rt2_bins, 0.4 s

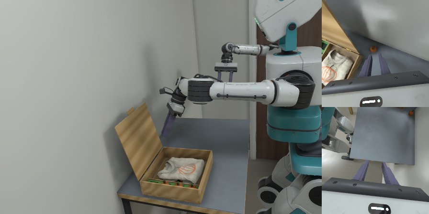R 382 -284 171, 7 43 -90, 100 1 8, 50. L 593 155 95, 39 26 -88, 56 -83 0, 24. Base. Camera 125 1075 609, 43 -84 -34, -90 -40 -14

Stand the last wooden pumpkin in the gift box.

0 128 128 128 128 128 128 155 144 136 116 128 128 128 208 128 128 128
